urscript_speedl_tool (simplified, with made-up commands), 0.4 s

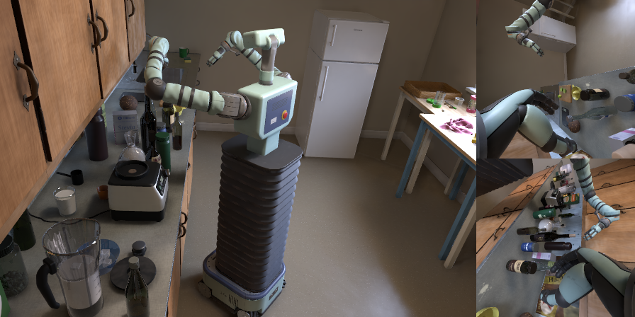R -115 618 2182, -52 82 25, -45 -1 -89, 33, tips 12 17 104, 18 62 105, 3 62 105. L -370 574 1853, -51 82 25, -46 -1 -89, 58, tips 13 -4 105, 18 -75 105, 3 -74 105. Base. Camera 1036, 4 50 87, 100 -7 0

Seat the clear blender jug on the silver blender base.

right: speedl(in_tool([0.000, 0.010, -0.005, 0.01, 0.00, 0.00]), a=5)
right: rq_move(151)
right: set_thumb([0.000, 0.000, 0.000])
right: set_index([0.000, 0.000, 0.000])
right: set_middle([0.000, 0.000, 0.000])
left: speedl(in_tool([0.002, 0.011, -0.002, 0.01, 0.00, 0.00]), a=5)
left: rq_move(69)
left: set_thumb([0.000, 0.000, 0.000])
left: set_index([0.000, 0.000, 0.000])
left: set_middle([0.000, 0.000, 0.000])
set_base([-0.114, 0.193, 0.183])
